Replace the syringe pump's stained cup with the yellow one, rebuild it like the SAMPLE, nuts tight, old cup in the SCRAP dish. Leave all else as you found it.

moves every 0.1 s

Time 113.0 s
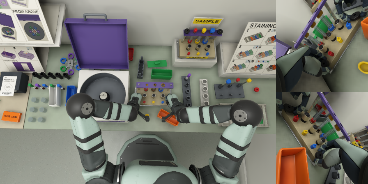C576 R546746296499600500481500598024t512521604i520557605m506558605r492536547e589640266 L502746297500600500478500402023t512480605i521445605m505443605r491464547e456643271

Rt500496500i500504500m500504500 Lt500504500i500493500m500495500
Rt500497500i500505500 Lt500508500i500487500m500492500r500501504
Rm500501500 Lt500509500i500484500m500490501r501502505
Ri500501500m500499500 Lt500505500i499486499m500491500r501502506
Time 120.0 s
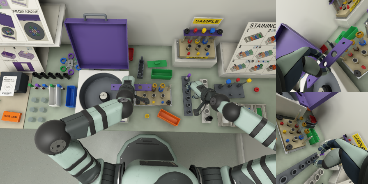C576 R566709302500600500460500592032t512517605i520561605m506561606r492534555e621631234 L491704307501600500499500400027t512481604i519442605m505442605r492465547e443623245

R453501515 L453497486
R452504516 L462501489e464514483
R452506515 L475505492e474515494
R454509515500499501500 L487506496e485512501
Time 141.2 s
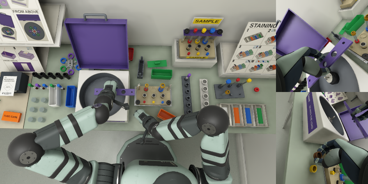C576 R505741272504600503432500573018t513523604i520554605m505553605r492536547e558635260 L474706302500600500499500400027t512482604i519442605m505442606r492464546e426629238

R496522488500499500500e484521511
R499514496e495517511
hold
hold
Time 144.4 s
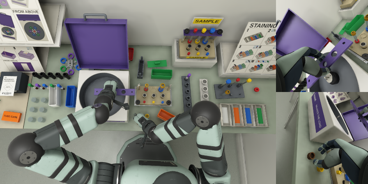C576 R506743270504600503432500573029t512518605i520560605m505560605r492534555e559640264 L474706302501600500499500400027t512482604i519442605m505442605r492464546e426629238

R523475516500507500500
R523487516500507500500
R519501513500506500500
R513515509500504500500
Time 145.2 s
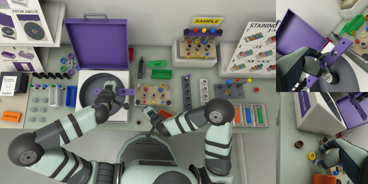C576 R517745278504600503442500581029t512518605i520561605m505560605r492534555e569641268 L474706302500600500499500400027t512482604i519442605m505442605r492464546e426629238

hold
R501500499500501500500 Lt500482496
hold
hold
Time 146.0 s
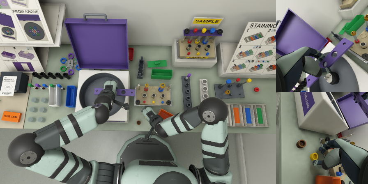C576 R516748278505600504443499582035t512516605i520563605m506563605r492534555e564644269 L474706302500600500499500400027t511482605i519442605m505442605r492464546e426629238

R500512499
R501511499
R501506499
hold
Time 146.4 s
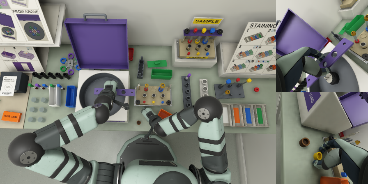C576 R516753278504600504443499582035t512516605i520564605m505563605r492534555e563648271 L474706302500600500499500400027t511482605i519442605m505442605r492464546e426629238

hold
Rt500502500i500499500m500498500 Lt502482495
Rt500506500i500495500m500495500
Rm500495500
Rt500505500i500495500m500495500
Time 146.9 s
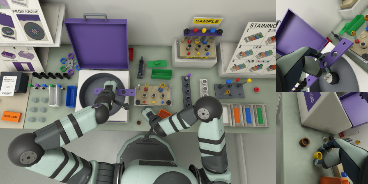C576 R516753278504600504443499582026t512521605i520559605m505558605r492534555e563648271 L474706302500600500499500400027t511482604i519442605m505442605r492464546e426629238

Rt500504500i500495500m500495500
Rt500504500i500495500m500495500
Rt500504500i500495500m500495500
Rt500499500i500497500m500499500
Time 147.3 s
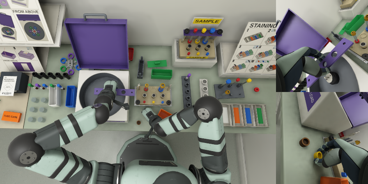C576 R516753278504600504443499582020t512522605i520555606m506554606r492534555e563648271 L474706302500600500499500400027t511482604i519442605m505442605r492464546e426629238

Rt501505499i500499500m500498499
Rt501510497i500497499m500496498r500500498
R501498499t501514496i499496498m500495497
R501491500t501512497i499495498r500500497
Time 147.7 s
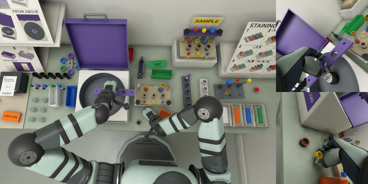C576 R516752278504600504443499582018t513524604i520555605m506554605r492534554e563648270 L474706302500600500499500400027t511482604i519442605m505442605r492464546e426629238

R501482502i499494498m499494498 Lt503483496
R504474509r500500498
R506469518r500500498
R508466528
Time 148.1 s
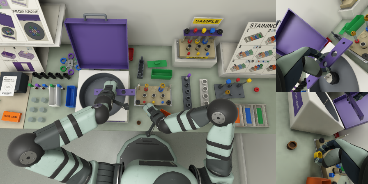C576 R517741284505600504443499582017t513524604i520555605m505553605r492534551e570640267 L474706302500600500499500400027t513482605i519442605m505442605r492464546e426629238

R510465534499500500500r500500498
R511465537
R510467538t500512497r500501498e529495492
R510469539e523499495
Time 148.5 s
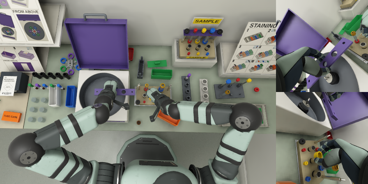C576 R521726300505600503443500582017t513524604i520555605m505554605r492534549e585635262 L474706302500600500499500400027t513482605i519442605m505442605r492464546e426629238

R511472539500500501500
R510479534t500511497r500501499
R508487527
R505498516 Lt500482496
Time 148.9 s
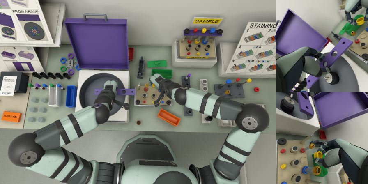C576 R525719314504600502443500582017t513524604i520555605m505554605r492535548e590635262 L474706302500600500499500400027t513482605i519442605m505442605r492464546e426629238

R503505507r500501499
R501505501
hold
hold
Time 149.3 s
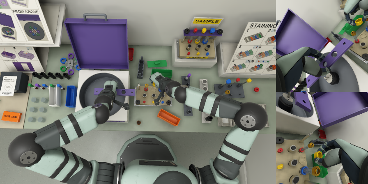C576 R525720315504600503443500582017t513524604i520555605m505554605r492536547e590637263 L474706302500600500499500400027t512482605i519442605m505442605r492464546e426629238

hold
hold
hold
R502504499
R502508499499500500500
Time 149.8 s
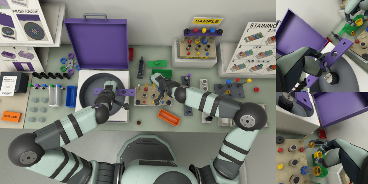C576 R525722315504600502443500582017t513524604i520555605m505554605r492536547e590637263 L474706302500600500499500400027t512482605i519442605m505442605r492464546e426629238

R502515499
R501521499
R500526499
R500529499
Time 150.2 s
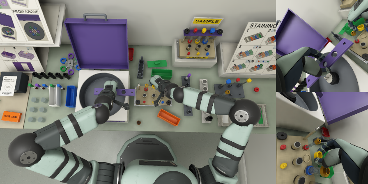C576 R526732315504600501443501582017t513524604i520555605m505554605r492536547e589641266 L474706302500600500499500400027t512482605i519442605m505442605r492464546e426629238

R501530499
R501529498
R501523498 Lt502482495m500508498
R500516499
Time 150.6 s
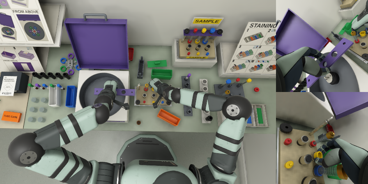C576 R526743315504600502443501582017t513524604i520555605m505554605r492536547e587648271 L474706302500600500499500400027t512482605i519442605m505442605r492464546e426629238

R500510499
R501506499
hold
R501500499
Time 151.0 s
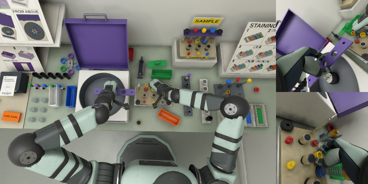C576 R525745315504600502443501582017t513524604i520555605m505553605r492536547e586650272 L474706302500600500499500400027t512481604i519442605m505442606r492464546e426629238

hold
hold
Rt500506498i500497499m500497499
Rt500501500i500499500m500500501
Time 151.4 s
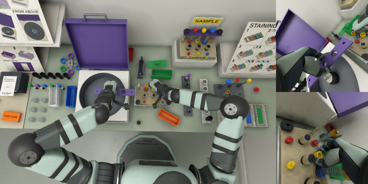C576 R525745315504600502443501582018t512524604i520554605m505553605r492536547e586650272 L474706302500600500499500400027t512481604i519442605m505442606r492464546e426629238

Rt500499500i500501500m500501500
hold
Ri500502500m500502500
Rt500499500i500502500m500502500
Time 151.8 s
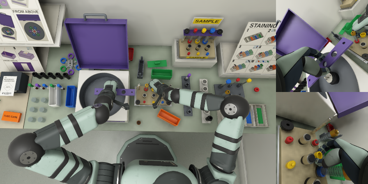C576 R526745315504600502443501582021t513522605i520556605m505554605r492536547e586650272 L474706302500600500499500400027t512481604i519442605m505442606r492464546e426629238

Rt500495500i500505500m500507500
Rt500494499m500509500r500499504
Rt500496500m500509501r500498505
Rt500499500m500503500r500498506
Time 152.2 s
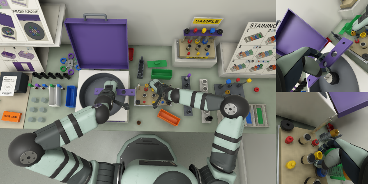C576 R526746315504600502443501582033t512517604i520561605m505563605r492535551e586651272 L474706302500600500499500400027t512481604i519442605m505442606r492464546e426629238

R500495499m500499500r500499504
R500489499r500500503e503496498
R501479499r500500502e503491495
R501470499e504484490
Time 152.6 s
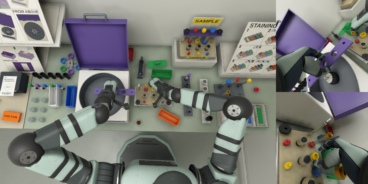C576 R526739315504600502443501582031t512517605i520561605m505562605r492534555e587648271 L474706302500600500499500400027t512481604i519442605m505442606r492464546e426629238

R501464499e503481488
R501462498e504480487
R503465498e506483487
R506471499500499500500
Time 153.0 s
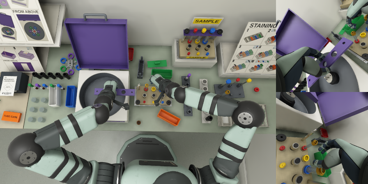C576 R526724315504600502443501582031t512517605i520561605m505561605r492534555e590639265 L474706302500600500499500400027t512481604i519442605m505442606r492464546e426629238

R516477498500497500500
R531482497500494500500
R544487496500492500500
R552490495500490501500
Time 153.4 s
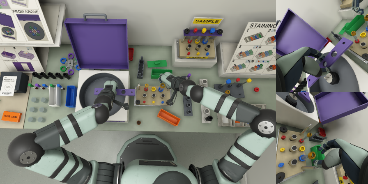C576 R540717314504600502435501576031t512517605i520561605m505561605r492534555e602636258 L474706302501600500499500400027t512481604i519442605m505442606r492464546e426629238

R554492495499488501500
R553495495499486501500e544514477
R553497495500485500500e538516478
R554499495500485500500
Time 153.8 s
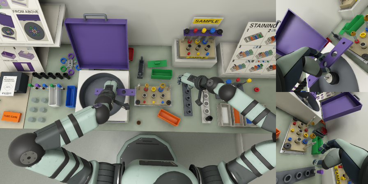C576 R564716313502600502421500561031t512517605i520561605m505561605r492534555e622641247 L474706302500600500499500400027t512481604i519442605m505442606r492464546e426629238

R553499495499485500500
R553500495499485500500
R553501496499485500500 Lt503483496m499509497
R553503496499485500500
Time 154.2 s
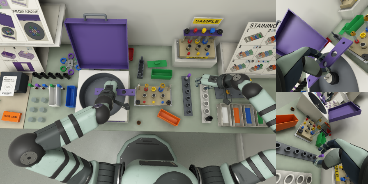C576 R587716311500600500409500541031t512517605i520561605m505561605r492534555e631646239 L474706302500600500499500400027t513481605i519442605m505442606r492464546e426629238

R552504495499485500500
R552505495499485499500
R552507495499486499500
R551509495499488500500
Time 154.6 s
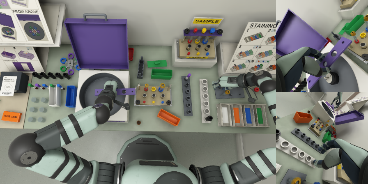C576 R610719310500600499402500521031t512517605i520561605m505561605r492534555e631647240 L474706302500600500499500400027t513482605i519442605m505442606r492464546e426629238

R547512495499490500500
R540516495500492499500
R527517496500494499500
R512516498 Lt500482496
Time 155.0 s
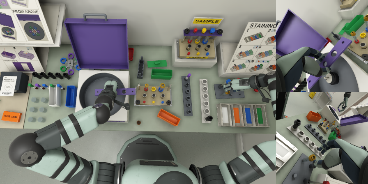C576 R625726308500600498401500511031t512517605i520561605m505561605r492534555e630651245 L475706302500600500499500400027t513482605i519442605m505442606r492464546e426629238

R502512499
R499505499
R499500499500500500500
hold
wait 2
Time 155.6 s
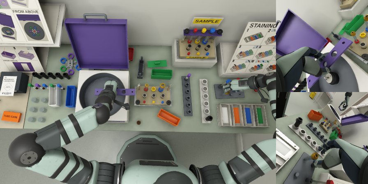C576 R625728309500600498401500510031t512517605i520561605m505561605r492534555e630653246 L475706302500600500499500400027t512482605i519442605m505442606r492464546e426629238

hold
R497499498
hold
hold
hold
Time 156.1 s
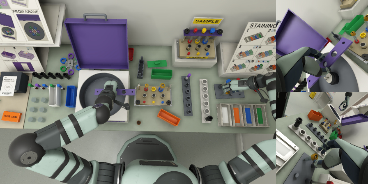C576 R625728308500600498401500511031t512517605i520561605m505561605r492534555e631652246 L474706302500600500499500400027t512482605i519442605m505442606r492464546e426629238

R499501499
R499504499
R499508499
R499509499
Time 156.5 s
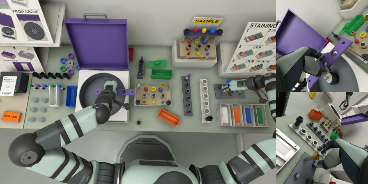C576 R625731308500600498401500511031t512517605i520561605m505561605r492534555e631654246 L474706302500600500499500400027t512482605i519442605m505442606r492464546e426629238

R499509500
R499510499
R499510499
R499509499
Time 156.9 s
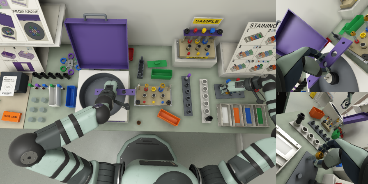C576 R625736309500600498401500511031t512517605i520561605m505561605r492534555e631656247 L475706302500600500499500400027t512482605i519442605m505442606r492464546e426629238

R499509499
R499508499
hold
hold
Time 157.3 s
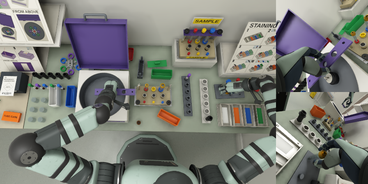C576 R625739309500600498401500511031t512517605i520561605m505561605r492534555e631658248 L475706302500600500499500400027t512482605i519442605m505442606r492464546e426629238

R500499499
hold
Rt500502500i500499500m501499500
Rt500505500i500496500m501496500 Lt500482495i500508498
Rt500505500m500496500
Rt500505500i500496500m500496500
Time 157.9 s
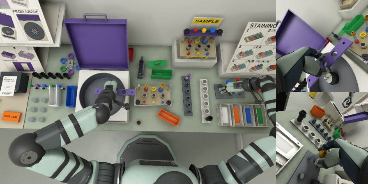C576 R625739309500600498401500511025t513521605i520558605m506558605r492534555e631658248 L475706302500600500499500400027t511481605i520442605m505442606r492464546e426629238

Rt500504500i500496500m500496500
Rt500504500i500496500m500496500
Rt500504500i500496500m500496500
Rt500504500i500496500m500496500
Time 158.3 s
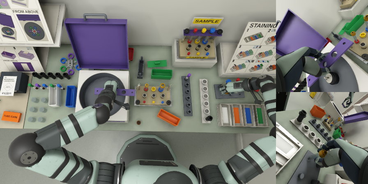C576 R625739309500600498401500511015t513526605i520553605m505554605r492534555e631658248 L475706302500600500499500400027t511481605i520442605m505442606r492464546e426629238

Rt500505500i500495500m500496500
Rt500505500i500495500m500496500
Rt500499500i500501500m500495500
Rt500499499m500497500
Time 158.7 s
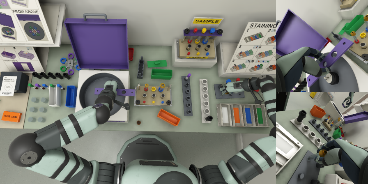C576 R625739309500600498401500511011t512527605i521551606m505550605r492534555e631658248 L474706302500600500499500400027t511481605i520442605m505442606r492464546e426629238

Rt501507498i499496499m500499499 Lt502483495m500509496
Rt501513496i499493498m500499498r500500498
R499498498t501509498i499495499m500500499
R499491498t501508498m500498499r500500498
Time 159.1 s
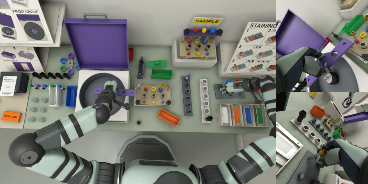C576 R625739308500600498401500511009t512529604i520551606m506550605r492534554e631658248 L475706302500600500499500400027t511482604i520442605m505442605r492464546e426629238

R498482499t501509498i499495499m499496499r500500498
R492475499500502500500i499494498r500500498
R484470500500504500500r500500498
R472466501501507500500t502509497m500496498r500500498e501485487 Lt503482496m500509497
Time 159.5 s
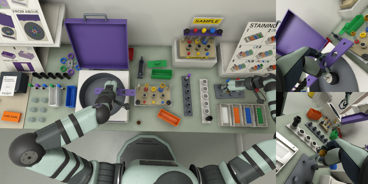C576 R622729309500600498401500514009t512529605i520550606m505550605r492534551e631652245 L475706302500600500499500400027t511482604i520442605m505442605r492464546e426629238

R461464502501509500500t502510497r500500498
R455465502500511500500t502511497i499494498r500500498
R453468503500512500500r500501498
R451470503500513501500i499493498m500496498
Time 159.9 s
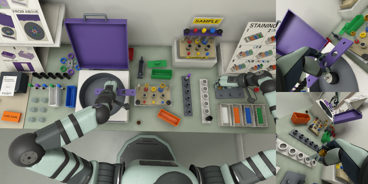C576 R603715310500600499404500529009t512529605i521550606m505550605r492534549e631646238 L474706302500600500499500400027t513482605i520442605m506442605r492464546e426629238

R450472503500514501500t502512496i498493498r500501498
R449474503501515501500
R448476503501516501500r500501499
R447479502500516501500e488490508
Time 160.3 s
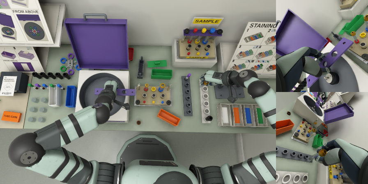C576 R582704312499600500413500550008t512529605i520551606m505550605r492535547e629641237 L474706302500600500499500400027t513482605i520442605m506442605r492464546e426629238

R447482502500516500500
R446486503500517500500
R445488503500517501500
R444494503501516501500
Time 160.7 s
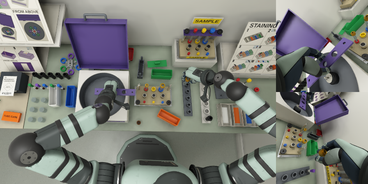C576 R558697313500600500428500569008t512529605i520551606m505550605r492536547e619634242 L474706302500600500499500400027t513482605i520442605m506442605r492464546e426629238

R444501503501515500500
R447511503500515500500i499491497
R451521503500514501500e456499527
R459533502500513501500e460507529
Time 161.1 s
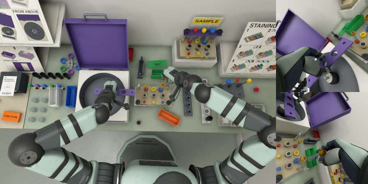C576 R535702315500600501445500583008t512529605i521551606m505550605r492536547e600630252 L474706302500600500499500400027t513482605i520442605m506442605r492464546e426629238

R469542501500512500500e464512528
R482546500501510500500
R491545500501507501500
R497534499500504501500
